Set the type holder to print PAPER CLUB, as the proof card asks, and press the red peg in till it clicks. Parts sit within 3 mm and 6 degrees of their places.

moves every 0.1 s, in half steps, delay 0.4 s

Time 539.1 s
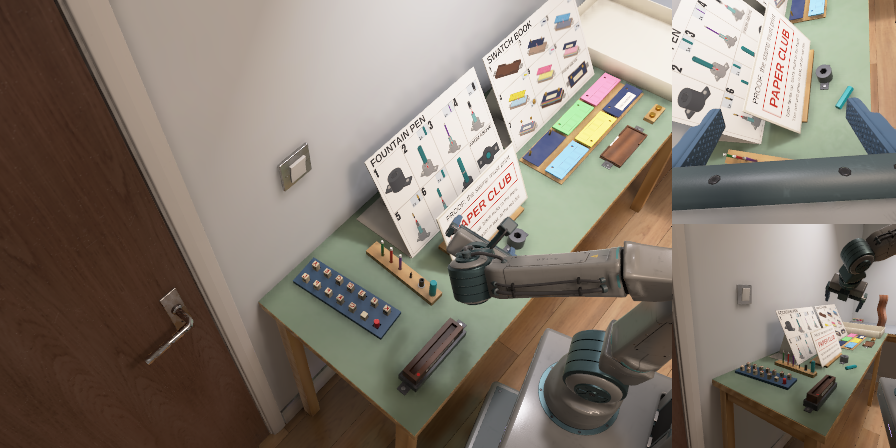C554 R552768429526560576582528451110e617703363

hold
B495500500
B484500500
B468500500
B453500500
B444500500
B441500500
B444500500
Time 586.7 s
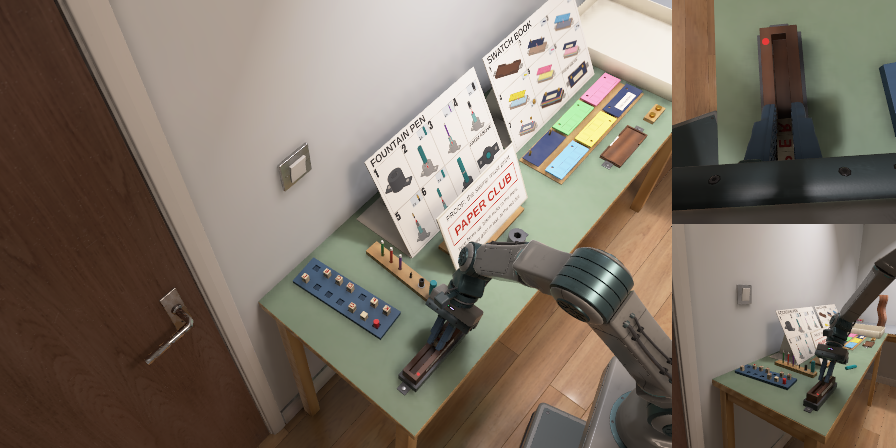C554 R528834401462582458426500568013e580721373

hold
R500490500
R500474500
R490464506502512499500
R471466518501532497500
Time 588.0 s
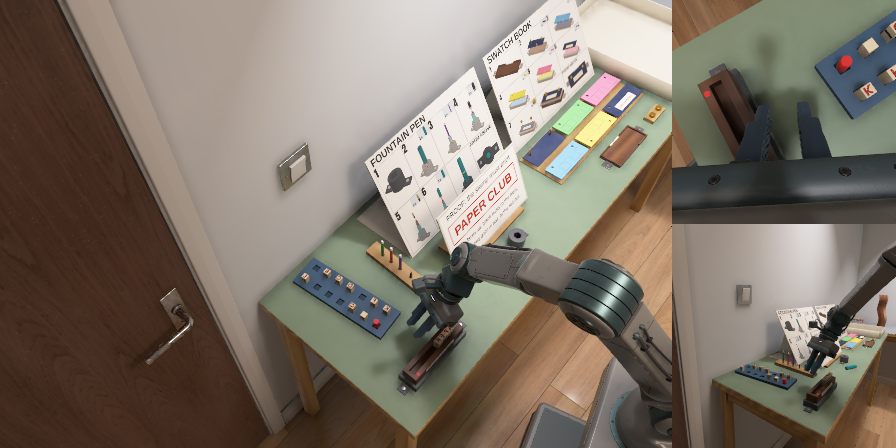C554 R515828408450585481467502594023e581719367

R438510538500568496500
R439508535500566496500e435568433
R449506529501556497500e439572438
R461506522499542498500
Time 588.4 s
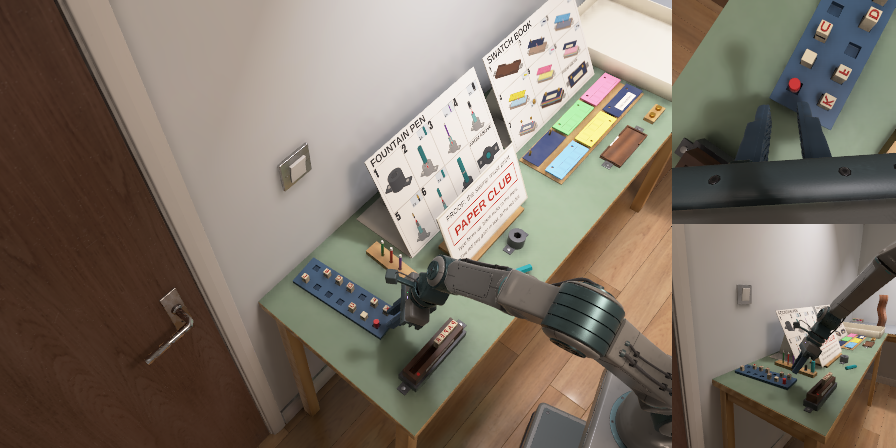C554 R502831416451587505514502599023e574723360

R477504513500526500500
hold
hold
hold
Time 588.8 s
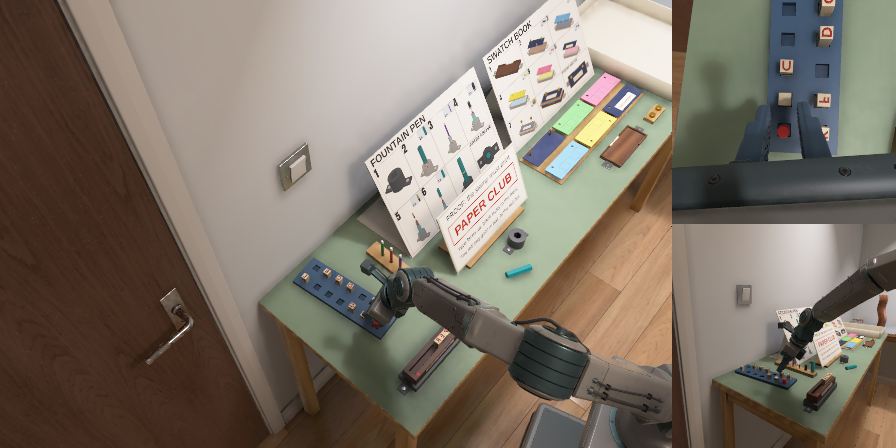C554 R491833423460589524553501585023e562736349

hold
R490520508
R483538516502500499500
R486546514
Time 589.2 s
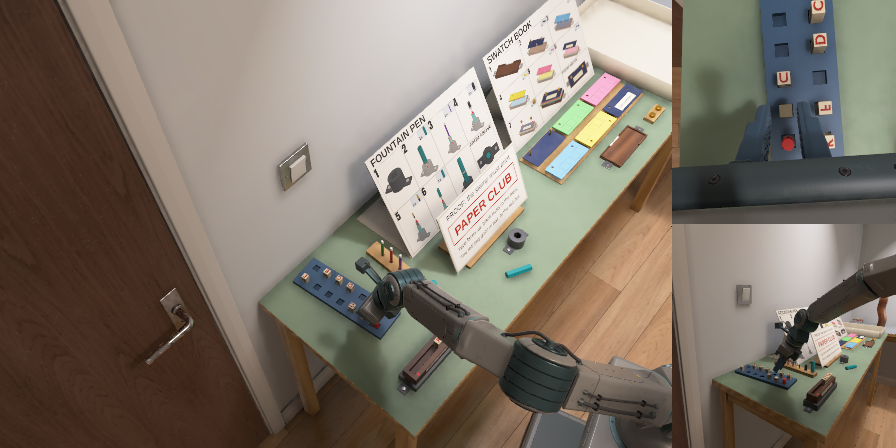C554 R489833424462589527560501580023e558740345

R493536505
R500522500
R499514498
hold
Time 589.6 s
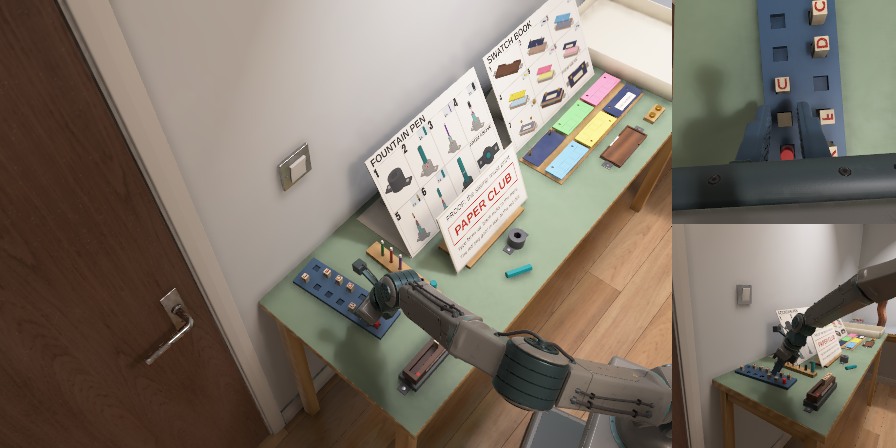C554 R487838426463589527560501580023e556743347

hold
hold
R501500502500500500477
hold
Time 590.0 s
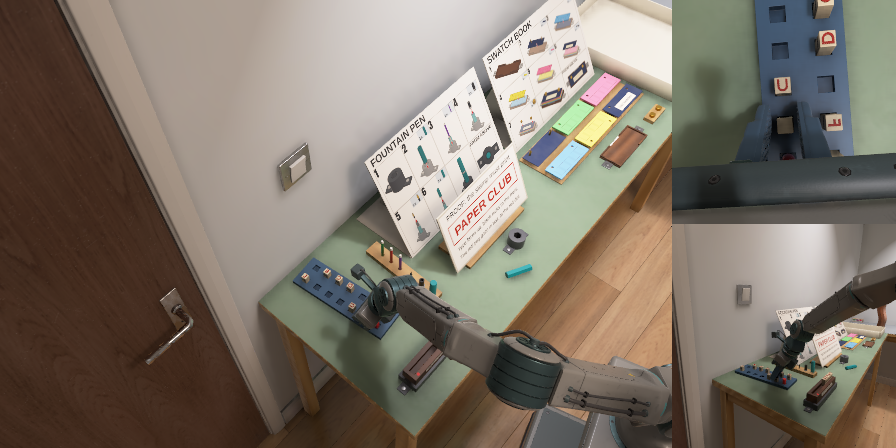C554 R486842426462588528560501580023e554746349

hold
hold
hold
hold
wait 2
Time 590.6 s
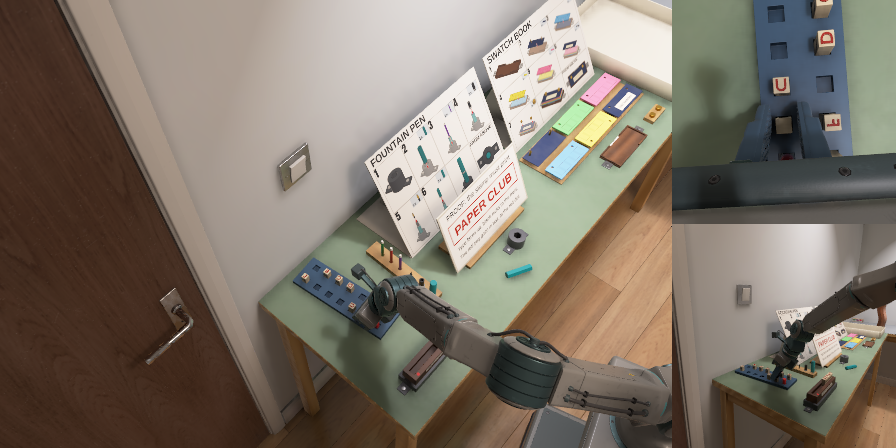C554 R487842426462588528560501580023e554746349

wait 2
R500490500
R500478500
R502462499
R503452497500498500500
R513438488502486499500
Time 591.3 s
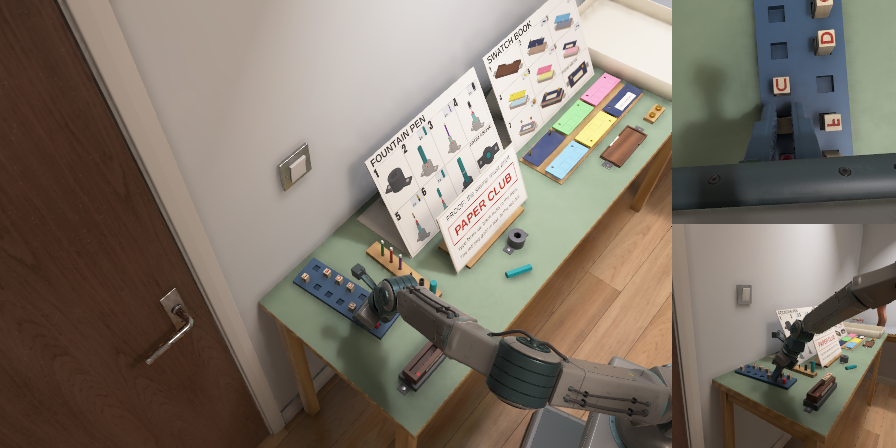C554 R487842426462588528560501580013e554746349

R527432481503470497500
R544450470503452497500
R555478461505438496500e565426534
R560496457507430497500e566434542
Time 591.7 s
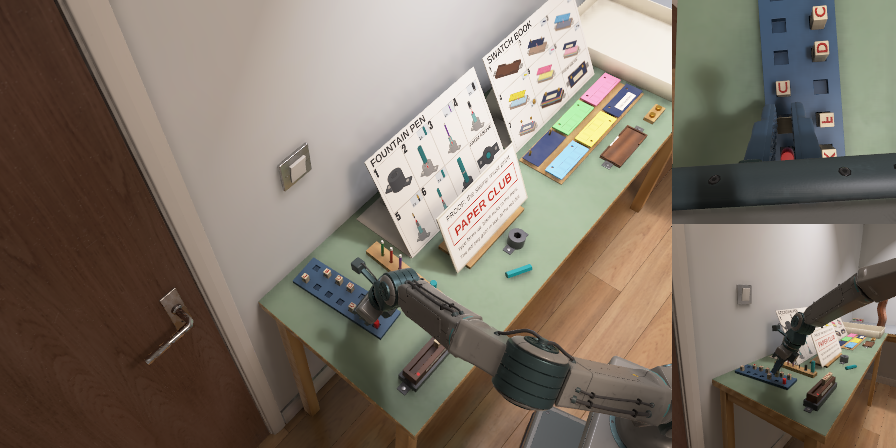C554 R487834426462588527559500581013e556743347

R561500454508428499500e563444544
R562502456508428499500e556454544
R560502457506428500500e550462538
R561502454507428501500e544470534
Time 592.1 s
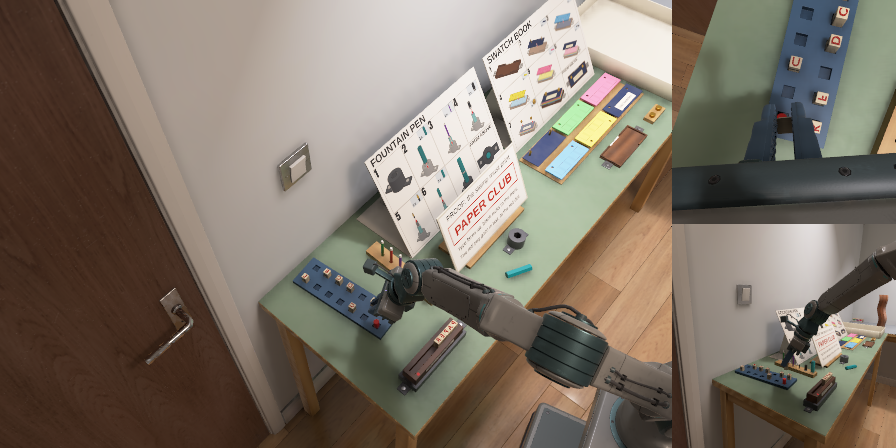C554 R496826419456588516527496596013e568729351

R561502454507428501500
R560502457506430504500
R555502461505434502500
R545502467503448503500
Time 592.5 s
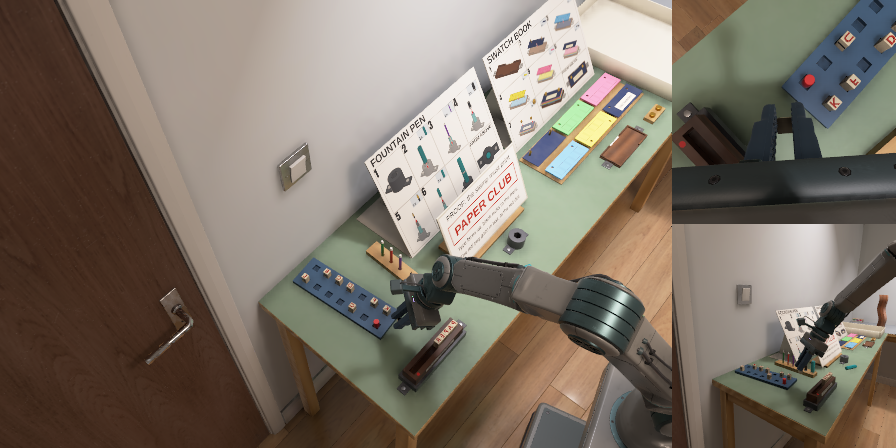C554 R508826410452588498477490597013e580719359

R532502477503464501500
R517502489501480502500
R506500498
hold
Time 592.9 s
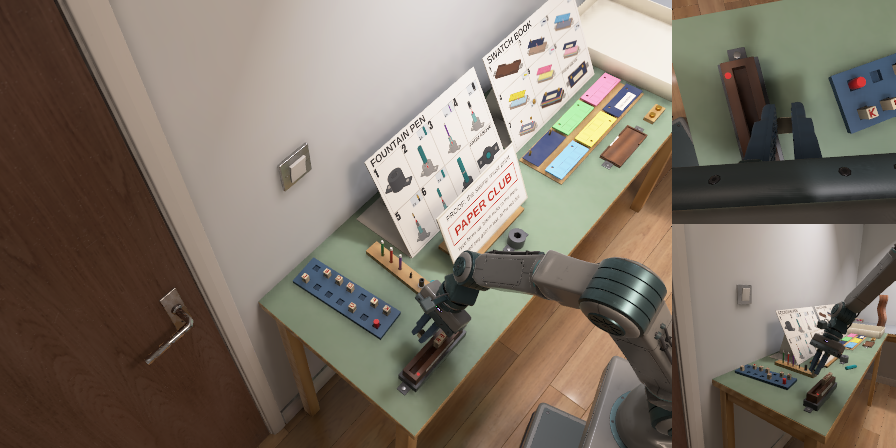C554 R520826401455587480436484575013e587714364

hold
R508516493500502500500
R516530487
R514532488
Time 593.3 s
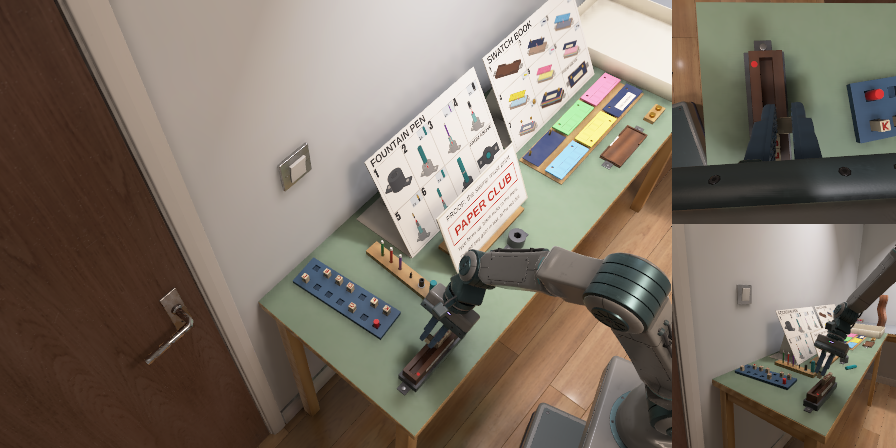C554 R523826399457586475427483567013e589714365

R507520495
R504512499
R504506499499500498500
R502504499498500494500
R500504500494500491500
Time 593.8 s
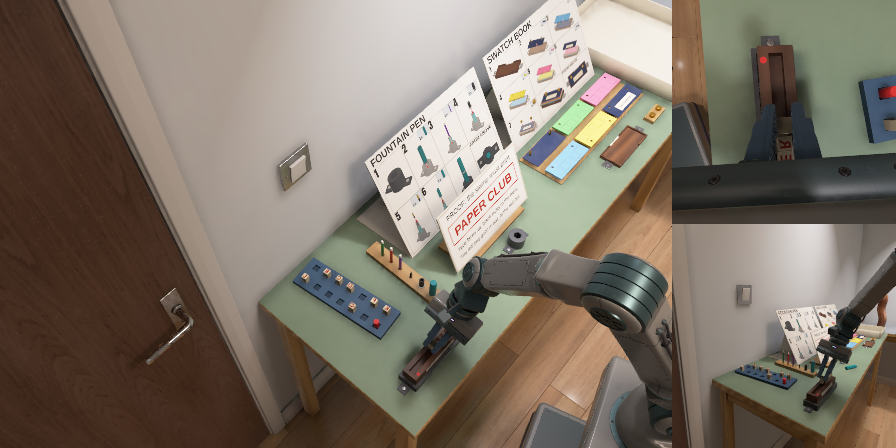C554 R525831397456586475428483567013e588714366

R499504503488500487500
R497504503486500486500
R498506505486500486500
R499504503489500489500
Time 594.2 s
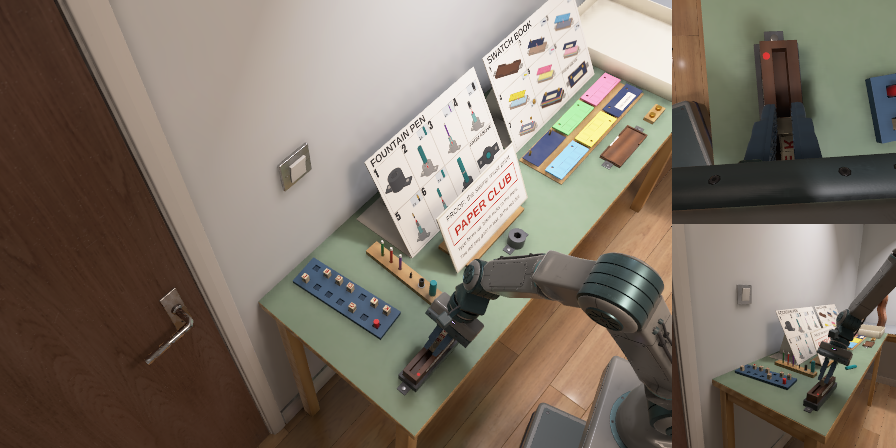C554 R526832397458587474428485568013e587715366

R502506506
R504506505
R501506504
R500506500
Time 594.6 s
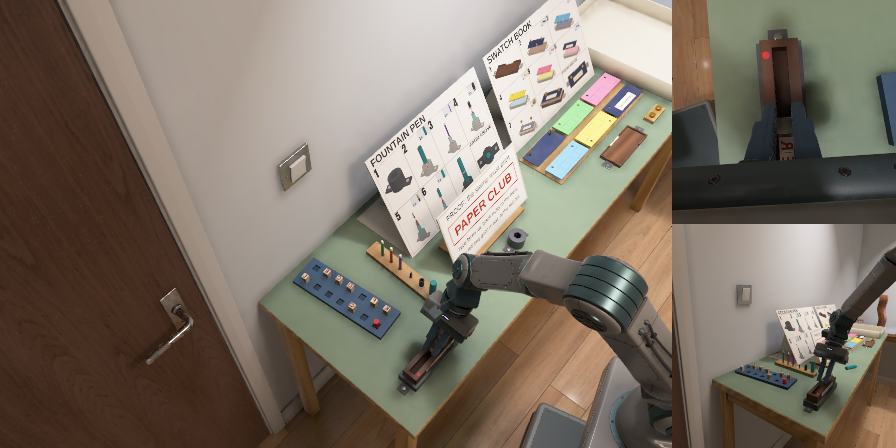C554 R525833397466588467427497568013e582718368

hold
hold
R500502500499500498510
hold
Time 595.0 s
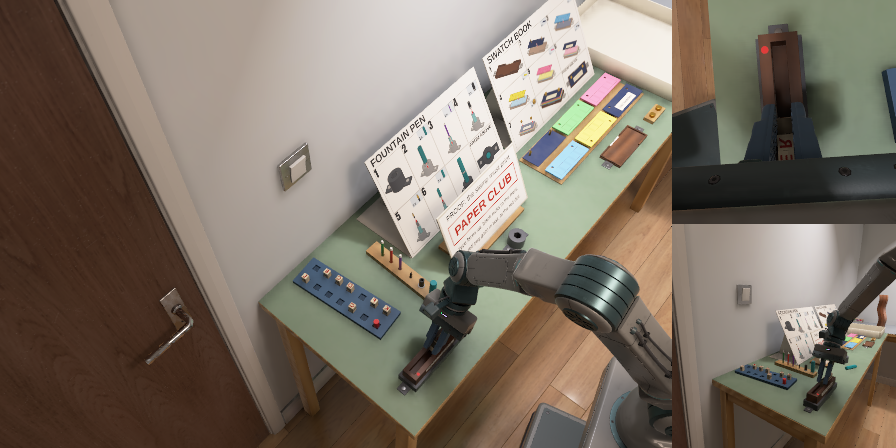C554 R526834398468588465427501568013e580720369

hold
hold
R500490500
R500472500
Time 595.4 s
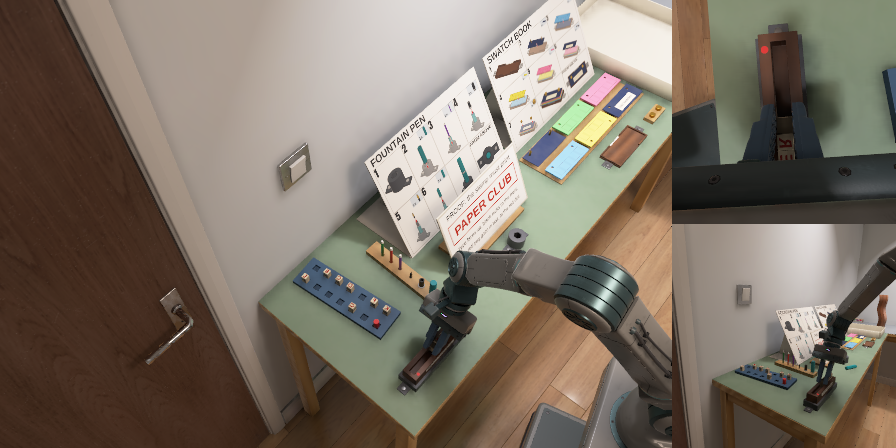C554 R526835398468588464427501568023e580720369

R486462514499512503500
R459464538498532505500e500500496
R435480563494550507500
R420496575495562509500
R417504583496568510500
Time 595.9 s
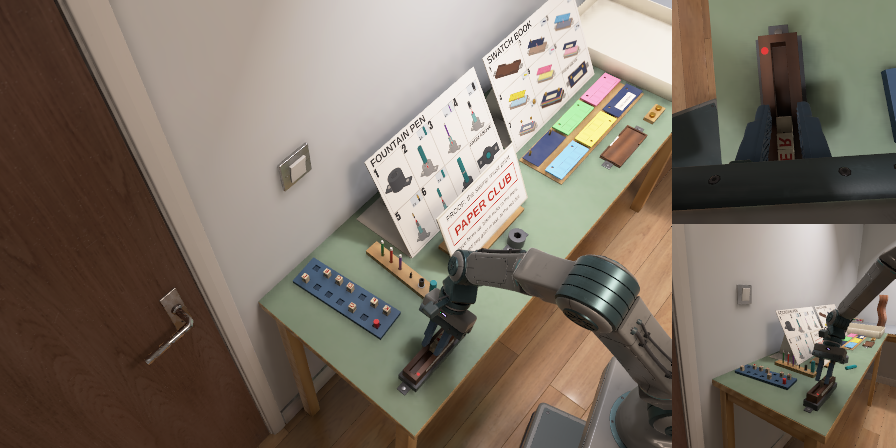C554 R526833398468588464427501568023e581719368

R415508584496570512500
R415510584499570513500
R413510584499570513500e456538498
R415508584501570513500
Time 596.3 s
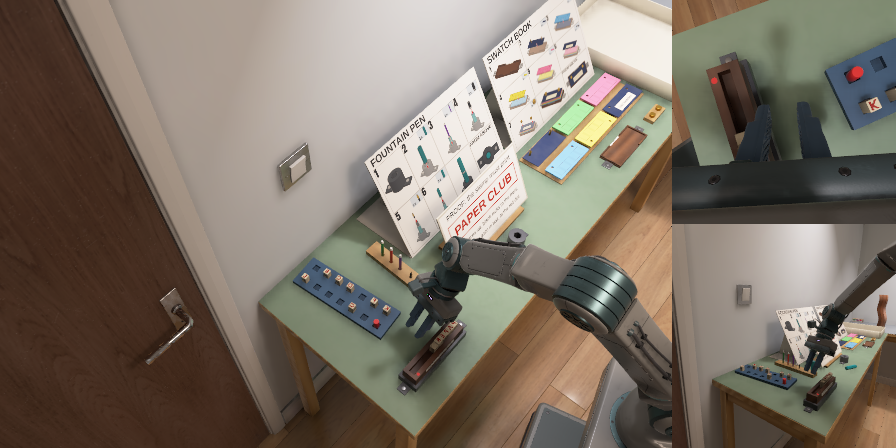C554 R514828409455586474451501587023e579721369

R415508584503568512500
R417508583505568513500
R420508579505566513500
R432506566506556510500
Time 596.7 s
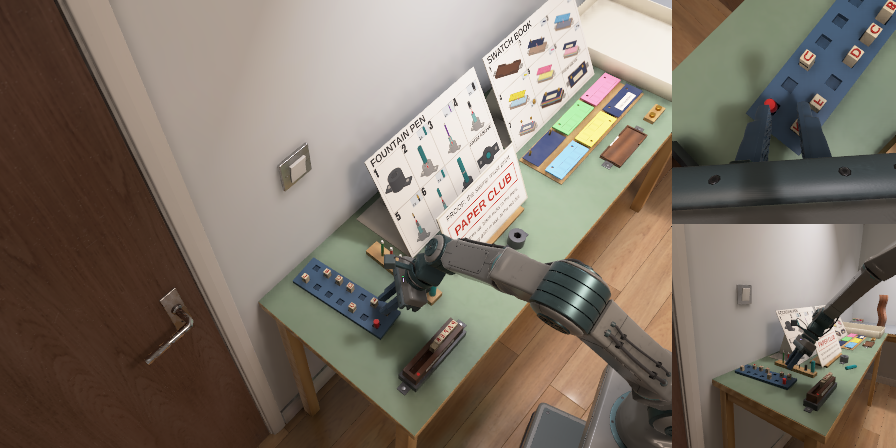C554 R497830426442581497497501600023e571727371

R449502550505542507500
R469500530504526505500
R484500515
hold
